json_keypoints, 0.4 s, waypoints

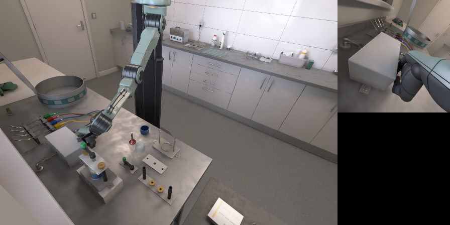R 520 -505 35, 2 -16 -99, -90 -43 5, 0, tips 13 46 125, 25 68 130, 8 54 76, -13 52 67. Base. Camera 1231 -344 745, -74 32 -59, 35 94 7
{"arm": {"points": [517.9, -485.8, 153.9, 529.2, -500.3, 34.9, 511.2, -509.0, 35.9], "thumb": [12.9, 45.9, 125.3], "index": [24.8, 68.2, 130.1], "middle": [8.2, 54.3, 75.9], "ring": [-13.4, 52.1, 67.0]}, "base": [0.0, 0.0, 0.000]}

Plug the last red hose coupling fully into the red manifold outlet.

{"arm": {"points": [519.0, -483.3, 155.3, 530.9, -498.0, 36.4, 512.8, -506.7, 37.3], "thumb": [26.2, 70.8, 109.6], "index": [30.6, 40.5, 110.1], "middle": [8.2, 54.3, 76.0], "ring": [-13.4, 52.2, 67.0]}, "base": [0.3, 0.0, 0.000]}
